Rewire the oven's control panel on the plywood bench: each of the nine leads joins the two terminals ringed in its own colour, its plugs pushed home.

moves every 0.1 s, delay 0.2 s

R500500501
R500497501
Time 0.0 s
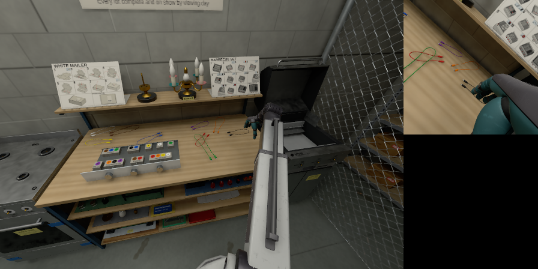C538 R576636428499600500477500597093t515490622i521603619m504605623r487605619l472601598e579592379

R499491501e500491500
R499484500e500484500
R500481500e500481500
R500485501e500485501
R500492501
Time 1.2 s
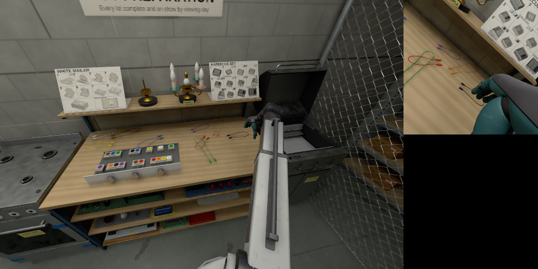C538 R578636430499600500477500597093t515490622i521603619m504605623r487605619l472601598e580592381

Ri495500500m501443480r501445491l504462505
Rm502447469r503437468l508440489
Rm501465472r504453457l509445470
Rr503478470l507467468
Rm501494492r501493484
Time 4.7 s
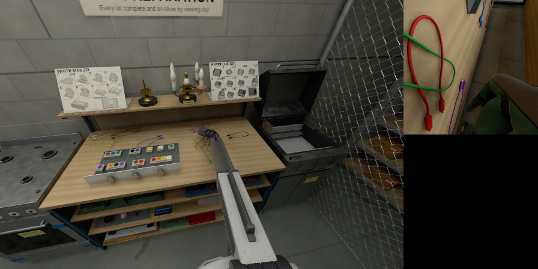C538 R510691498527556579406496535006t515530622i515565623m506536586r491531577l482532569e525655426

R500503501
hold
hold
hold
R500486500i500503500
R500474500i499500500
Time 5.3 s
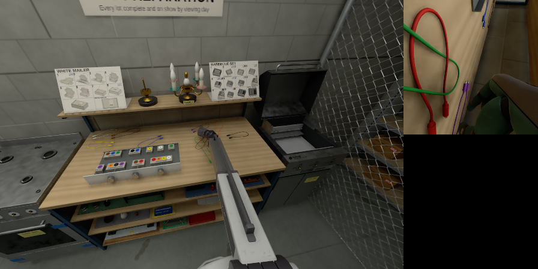C538 R508694500526556578406496534007t515529622i516566623m506536587r491531578l481532570e524659429

R500480500t501510498i501494499m500499499r500500499l501500499
Rt500500501i500503500m500499500r500501500l501500500
Ri500501500m500500501r500501500
Rt500506498i500495499m500500499r500500499
R500500500t499498500i499504501m500501500r500499500 B500501500
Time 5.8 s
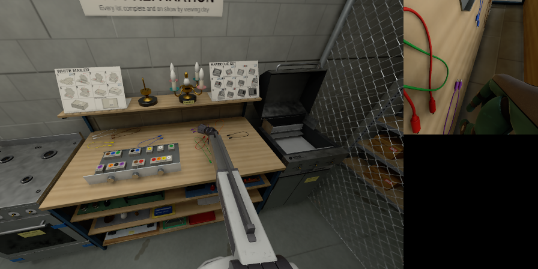C538 R508687500526557578406496534003t516533621i516566622m506536586r491532578l482532570e524652429

Ri500502501 B503507500
Rt500501499i500501500 B508519500
Rt500497501i500498500 B513533500
B517544501
B520551501
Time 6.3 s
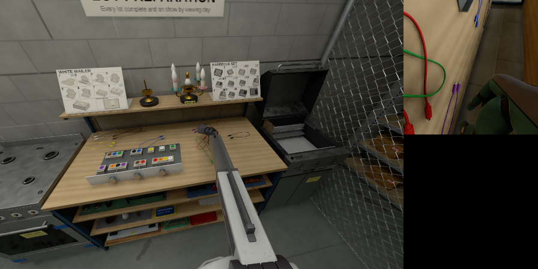C538 R501690500526557578406496534004t515532621i515566623m506537587r491531578l482532570e518656429

B521555501
B521555501
B519551501
B517543500
B512531500
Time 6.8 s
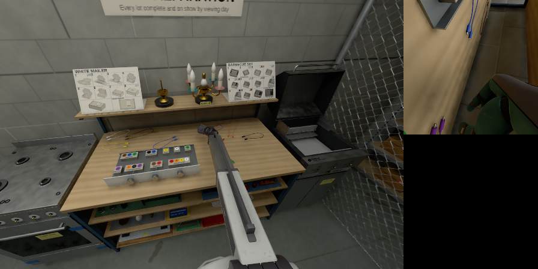C538 R501687502526556578406496534007t515529622i515566623m506537587r491531578l482532570e520652430

B507518500
hold
hold
hold
hold
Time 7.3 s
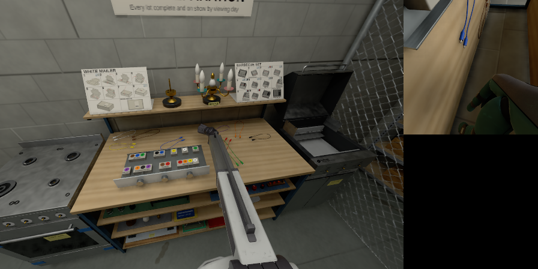C538 R504684502526556578406496534007t515529622i515566623m506537587r491531578l482532570e520648431

hold
hold
hold
R515502500500501500500
R531504499500503500500
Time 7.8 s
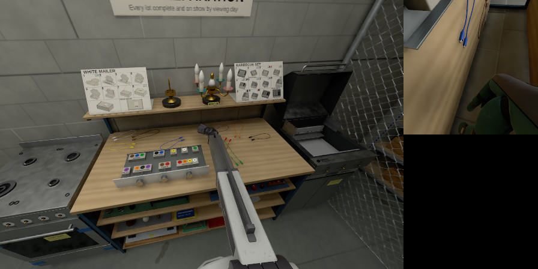C538 R502684502526556578406496534007t515529622i515566623m506537587r491531578l482532570e518649431

R546506498500505500500
R556508496500506500500
R561509494500506500500
R561509493500507500500
R556508492500507500500
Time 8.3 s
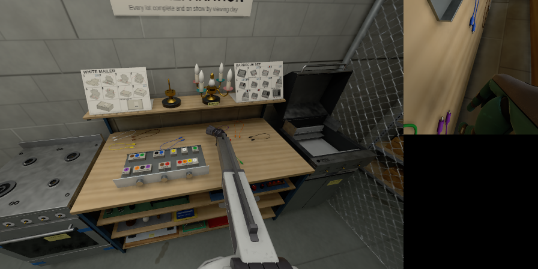C538 R527687500533556576409496542007t515529622i515566623m506537587r491531578l482532570e536652429

R548507492500505500500
R536505493500504500500
R524503495500503500500
R512501498
hold
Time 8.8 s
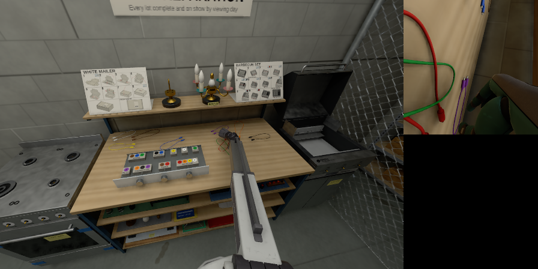C538 R550690496539556573413495550007t515529622i515566623m506537587r491531578l482532570e553655424

hold
R500500500
R500501500
R500507500
R499514499500501500500
R498517499
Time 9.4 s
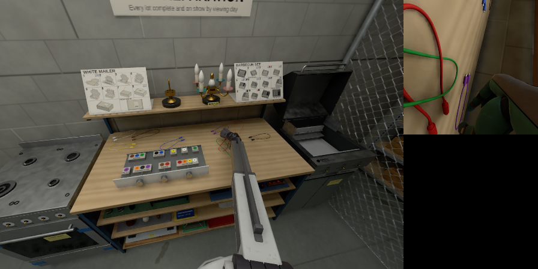C538 R551691496539556573414495550007t515529622i515566623m506537587r491531578l482532570e553655424

R498517499
R499514500
R499511500
R499509500
R500507500
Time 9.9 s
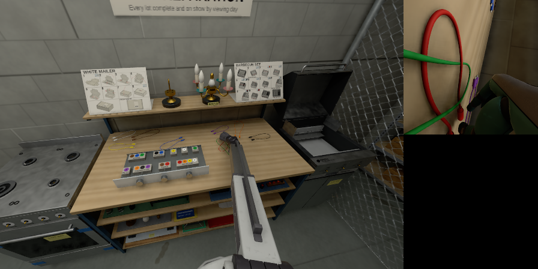C538 R551699496540556572414496551007t515529622i515566623m506537587r491531578l482532570e553663424

R500505500
R500504501
Rt501500500
R500502501500500500500
Rt503500500
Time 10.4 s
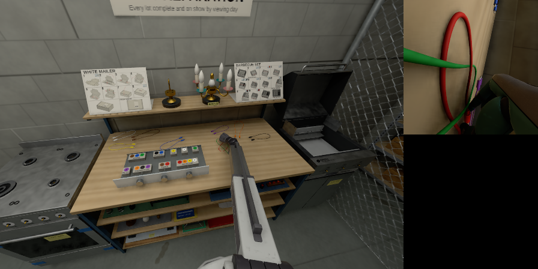C538 R551702496540556572414496551007t513529622i515566623m506537587r491531578l482532570e552665424

Rt504500500
Rt504502500i501498500
Rt503505500i501495499
hold
Rt503506500
Rt503506500i500501500
Ri500503501
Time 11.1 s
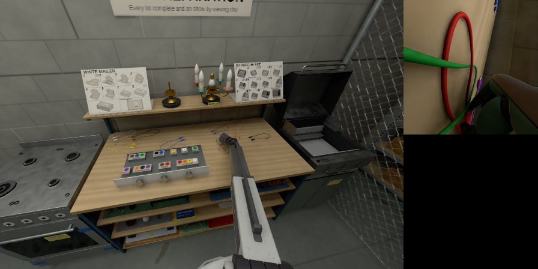C538 R551702496540556572414496551003t512531622i516563622m506537587r491531578l482532570e552665424

Rt503506500
Rt503506499
Rt503506500i500498500
Rt502506499i500496499
Ri500495499
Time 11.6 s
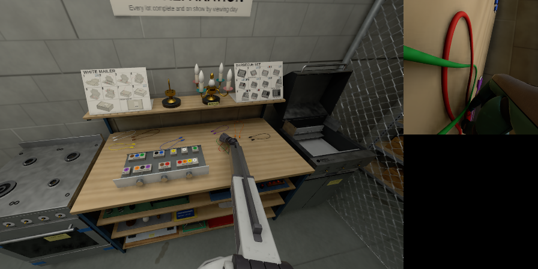C538 R551702496540556572414496551000t512537622i516565623m506537587r491531578l482532570e552665424

Rt503506499m500499500
Rt503506498i500499500m500499499r500500499
Rt504510496i501495499m500498496r500499497l501500498
Rt504514494i501490498r500499496l502499496
R500499501m500498496r500499496
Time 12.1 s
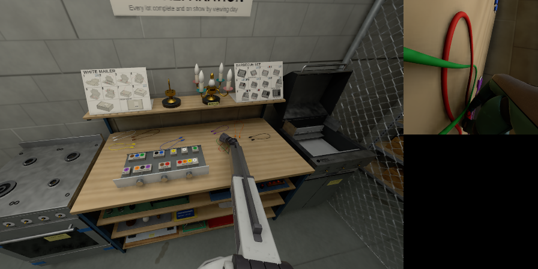C538 R551702496540556572414496551000t512538623i516562622m506537587r491531578l482532570e552665424

R500498501m500498496r500499496l502499496
R500495500t503512496m500498496r500499496l501499496
R500493500t502508498i501496499m500498496r500499496l501499496
R500492500t501507498i500497499m501498496r500499496l501500497
R500492500m501499496r500499496l500501499
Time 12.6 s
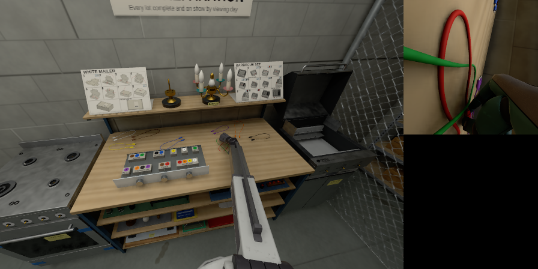C538 R551700496540556572414496551000t514539622i516561622m506536583r492529573l483530564e552663424

R500495500m500499496r500500497
Ri501495499m500499496
hold
hold
R500491501501500501500
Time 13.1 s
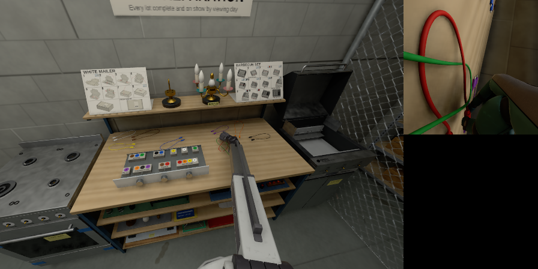C538 R551698496540556572414496551000t514540622i516563622m506535579r492529570l483531561e553661424

R500482500501501502500t500505498m500499499
R501475498499503507500l500500502
R502472495496505513500i500496499
R503473493495506515500m500499500r500501500
R503474493494506516500
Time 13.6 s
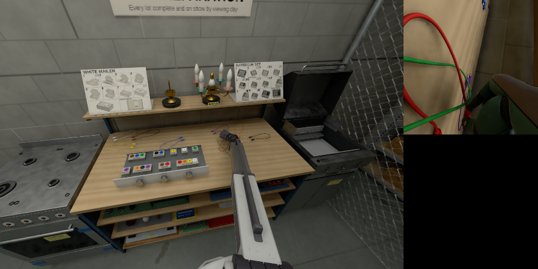C538 R551690495538560571416489554000t513539622i516563622m506534578r492529570l483531562e554653422

R503476493494506516500
R503477493494507515500
R502478492493507515500
R502477492493508515500
R503477493493508515500
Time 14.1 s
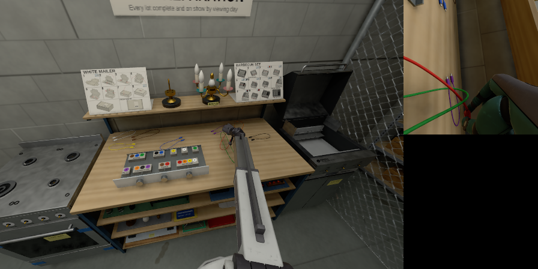C538 R552678491527575561427474564000t513539622i516563622m506534578r492530570l483531563e557642421

R503477494493509514500
R503477495493509514500
R503477495493509514500
R503476497493510514500
R502476499493511514500
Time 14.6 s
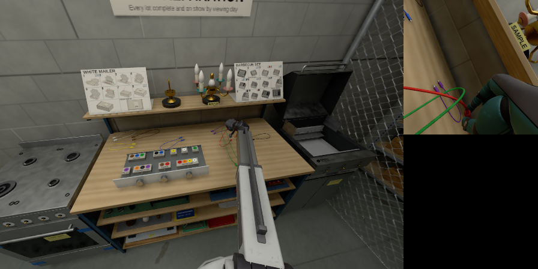C538 R552665486511588546449466579000t513539622i516563622m506534578r492530570l483531563e560626419

R501476500493511513500
R501476500493511513500
R502476500493511513500
R502477500493512513500
R501476500493513513500
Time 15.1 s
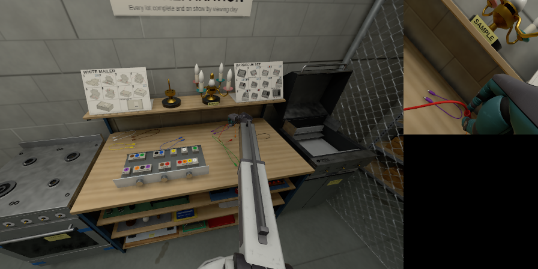C538 R553652485496594533474467591000t513539622i516563622m506534578r492530570l483531563e561613420

R501476500493513512500
R501476500493513512500
R501477500494514512500
R501476501494515512500
R501476501494515512500
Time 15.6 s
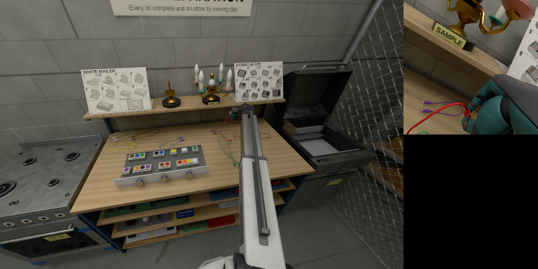C538 R553641485482595524501476597000t513539622i516563622m506534578r492530570l483531563e561603422

R501476501495516512500t500507498i501495499
R501477500495516511500i501494499m500499498r500500498l501500500
R501477500495516511500t500508497i501493499m500499497r500500497l501500499
R501477500496517511500t500509497i501492499m500499496r500499496l501500498
R501477500497516509500t501510496i501491498m501499496r500499496l501500497
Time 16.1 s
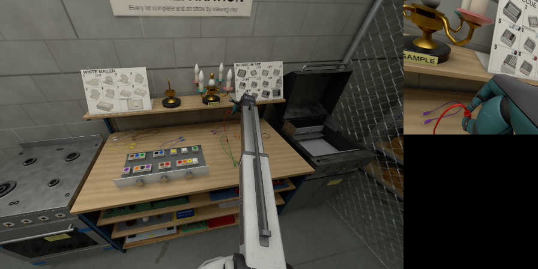C538 R553627485466591522535491593000t513539622i516562622m506534578r492530570l483531562e559588423

R501477500498513507500m501499496r499499496l501500497
R500479500499508505500t502509497i501494499m500499496r499500496
R500481500501503502500t502506498i501497499m500499498r499501498l501501500
R500485500m500500501r500501501l501501503
R500489500501500500500m500500503r500501502l501500504
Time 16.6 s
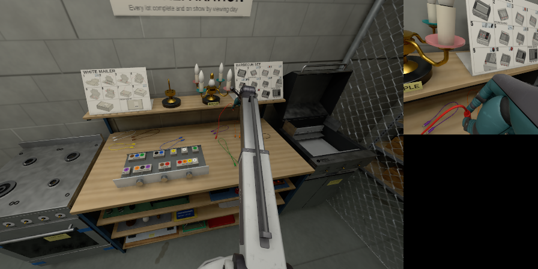C538 R553616485459587526556501583000t512540622i516562622m507533574r492529566l483530558e557579423

R500494500501500500500m500500504r500500502l501500504
hold
hold
Rr499500500l500500502
hold
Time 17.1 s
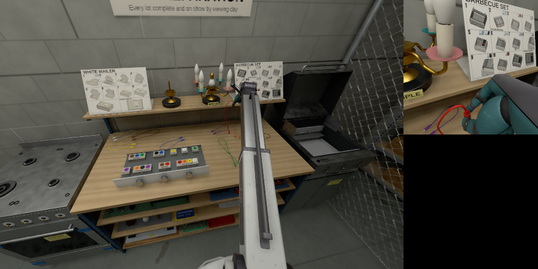C538 R554611484459587528556500583000t513539622i516562622m507533575r492530569l483531561e557575422

R498500495
R497500486499502500500
R495499477498503500500
R493499471497503501500
R492500466496504500500
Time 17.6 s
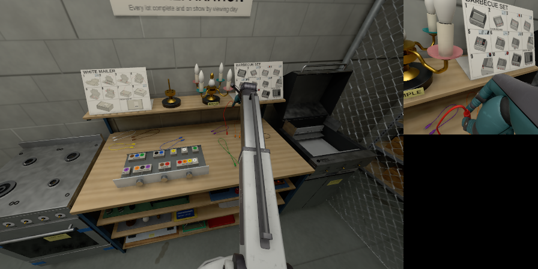C538 R553611480459587528558500582000t513539622i516562622m507533575r491530570l482531562e555575417

R492499462496505500500
R491498454496506500500
R490499447496507500500
R488500441496508500500t501507498i500495499m500500501r500500498l501501500
R487499438496508500500t501508498i500494499r500500497
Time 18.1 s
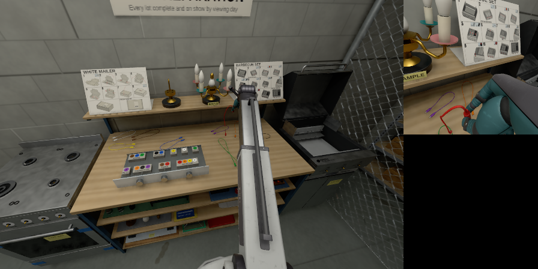C538 R549610462461588526564505577000t513539622i516562622m507533576r491530570l482531562e550574402

R487498437497509500500t501509497i501493498m500500499r500500496l501500499
R485495438497510499500t501510497m500500498l501500498
R479493442497510499500r500500496
R473491449498509500500
R469493455498507500500
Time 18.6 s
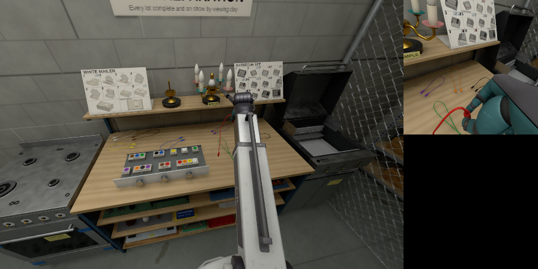C538 R542609429466590528576508565000t512539622i516562622m507534574r492530568l482531561e538573372

R466497460497505500500
R462499463497505500500
R459497466498505500500
R454497470498503499500
R448499475498501499500
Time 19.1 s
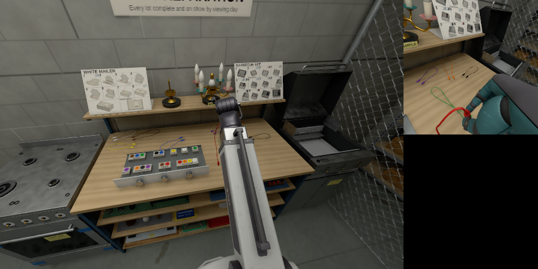C538 R523606403471591530584509553000t512540622i516562622m507534574r492530566l482531559e517571347

R444504478497500499500
R443509478496499498500
R444512477496498498500
R446514475496498497500
R449513476496499496500t503509497m500499499r500500498l501500500
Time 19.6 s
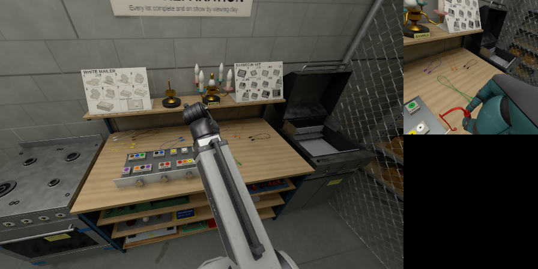C538 R498607390475593528586508551000t512540622i516562622m507534574r492530566l482531559e497572339

R453511479497499496500
R461509481498499497500
R470509482498499498500
R476508484499499498500
R479506487499500498500
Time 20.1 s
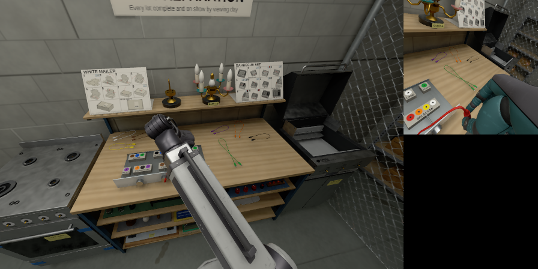C538 R473614377482596523586504552000t513540623i516562622m507533574r492530565l482531559e475577331

R483506495499500498500t502507498i500495499m500499500r499500500l501500502
R489507505t502506498i500496499m500500502r500500502l501500503
R490510516m500500503r500500503l501500504
R486514524t501506498m500500503
R483515532501500501500m500500503
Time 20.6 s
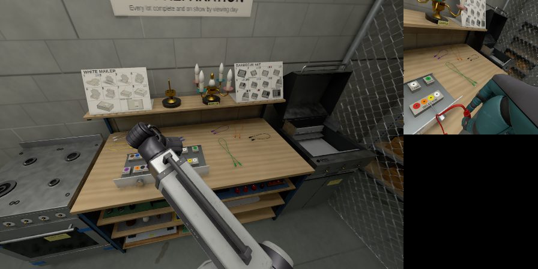C538 R462618372486596522585501552000t513540623i516562622m507533574r492529566l483531560e465580328

R484514539502500501500
R489510536502500501500
R494505526t501507497i501494499
R497502517502500501500t501508497i501493499m500500501r499500499
R498502513t500507498i501494499m500499500r499500498l501501500
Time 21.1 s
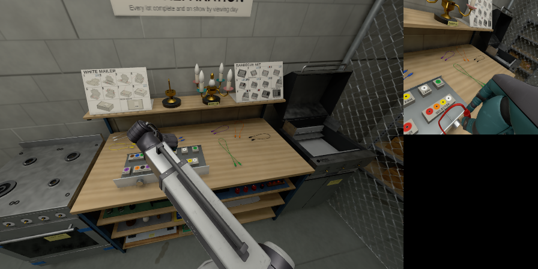C538 R454625389485596524586501552000t514540623i516563622m507534576r492530569l483530562e456585344

R499501512501500501500t500506498i500495499m500500501r499500499l501501501
R499501513501500501500m500500502
R499501513501500501500r500500501
R499502513501500501500l501500502
R498503516502500501500
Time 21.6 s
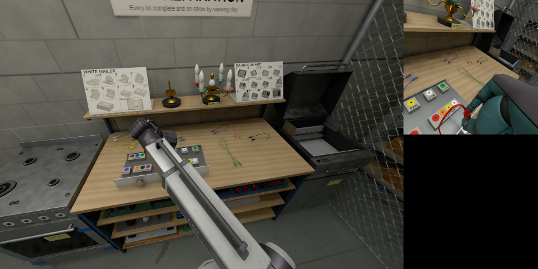C538 R453626396484595526586501552000t513539623i516562622m507534576r492530569l482531562e455586349

R497504521502500501500
R496508531504500502500
R494515543506500504500
R494523550507500504500
R496530550508500504500
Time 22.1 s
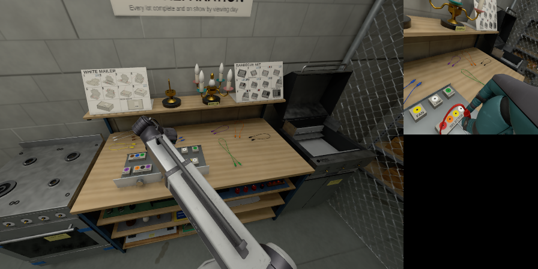C538 R451629408481593530586500551000t513539623i516562622m507534576r492530571l483531563e453590360

R499537544508500505500t500507498i501494499r500500499
R502543537508500505500t500508497r500500498l501500500
R507548525508500505500i501493499m500499500r500500497l501500499
R512551509507499504500t501510496i501492498m500499499r500499496l501500498
R517544486505499503500m500499498r500499496l501500498
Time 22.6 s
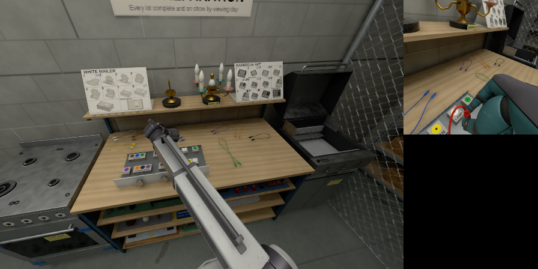C538 R449648432474587543586500551000t513539623i516562622m507534576r492530570l483531563e455611373

R520530464503500502500r500500496l501500498
R518522459
R514524467
R508526481
R503523493
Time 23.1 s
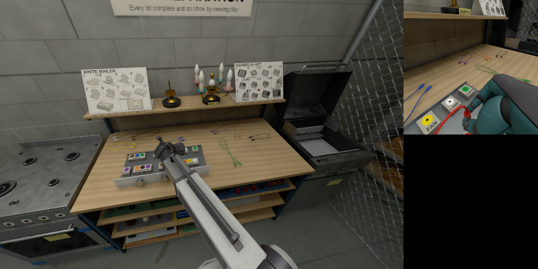C538 R456665421471582548586500552000t512540622i516562622m507533574r492529566l483530560e464625360

R501515500t501508498i501494499
R501507501t502506498i501496499m500500501r499500500l501501502
Ri501495499m500500502r499500501l501501503
Rt501506498m500500503r499500502
Rm500500503l501500503
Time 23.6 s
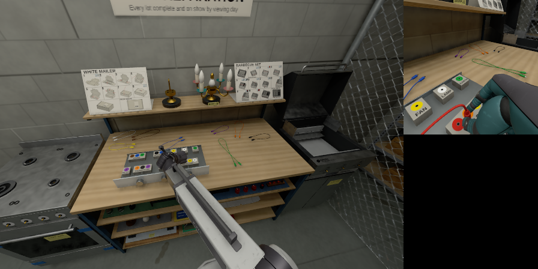C538 R458675416471583548586500552000t512540623i516562622m507533574r492529566l483530559e465633355

hold
hold
R501500502
hold
hold
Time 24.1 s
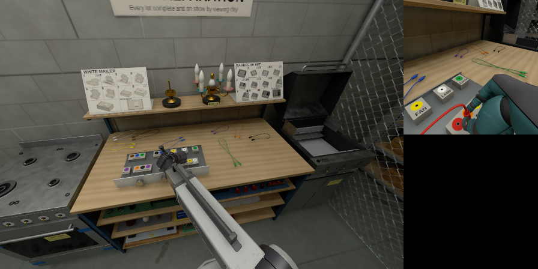C538 R458675416471583548586500552000t513539623i516562622m507534576r492530569l483531562e465633355

R501501502m500500503r499500500
R502507508501500503500t501511496i501491498m500500502
R502515514502500507500t502516494i502486496m500499500r500500497l501500499
R501519517502500509500t502517493i502485496m500499497r500499496l501500498
R501519516501500508500t503519492i503483495m500499496l501500497
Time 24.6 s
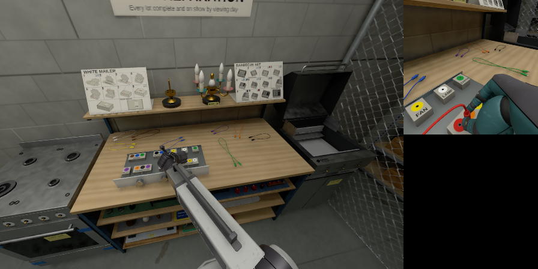C538 R459678419467581549586504552000t513540622i516561622m507534576r491530570l482530562e467635358

R501515510501500505500t503522490i503481494r500500496l501500497
R502512504t504525488i503477492m500499497r500500496
R501508501t505522490i502479493m501499497l501501498
R501505500t505516494i498486496m501499497r500500497
Rt510514495i495489496
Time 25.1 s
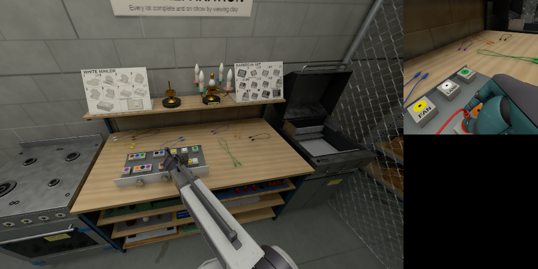C538 R458686423461577551585509552000t508543621i524558622m506534572r492529565l483530558e469642361

Rt512515494
Rt512518493i502488497
Rt507518493
hold
R500501501498500500500t502517493
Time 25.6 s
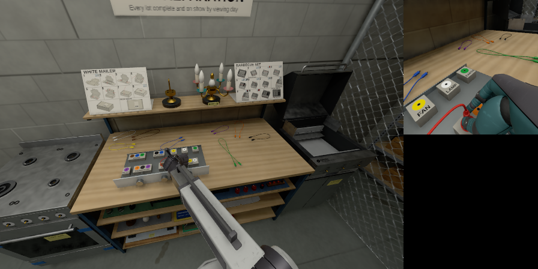C538 R458686423461577551585509552000t514540622i517561622m507533571r492529564l483531557e469642361

R500502501495500500500
R501502501495500500500
R501502501
R501502501
R500504501
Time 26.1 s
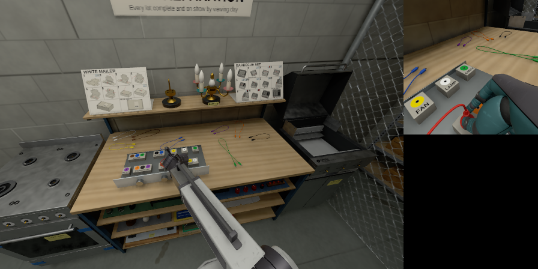C538 R458687423461580546585512551000t513540623i517561622m507533571r492529564l483531557e469641363

R500505501
R501507501t504518492i501486496
R500509501t504521490i502482494
R500509501t505524489i503479493
R500508501t505527487i504476491
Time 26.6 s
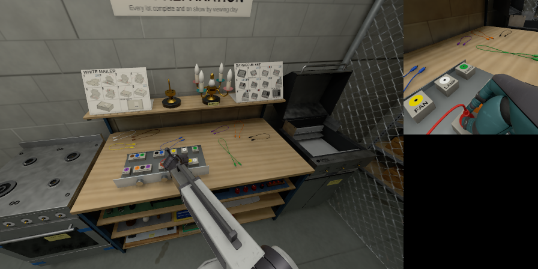C538 R458689423461579547585512551000t514540623i516561622m507533571r492529564l483531557e469643363

R500506501t505529485i504473489
Rt505531483i503470487
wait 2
R500503501t503517493i502484495
R500502501t500499500i499500500m500500501r500500501l501500500
R500501501i500501500m500500501r500500501l500500501
R500500501t500499500m500500499r500500499l500500501
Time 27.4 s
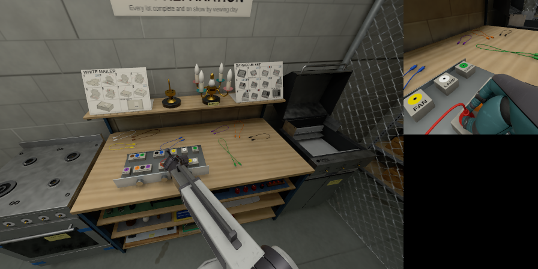C538 R458690423461579547585512551000t514540622i517561622m507533571r492529564l483531557e469644363

Ri501500500m500500499r500500499l500501500
Rt500499500i499500500l500500499
Rt500495499i499504500m500500501r500500501l500500501
Rt501490499i498506500m500500503r499501505l500500505
Rt501492499i499506500m499501511r499500506l500500509
Rt501495500i499502500m499501506l501499508
R502498500t500498500i499501500m499503512r499502510l500501510
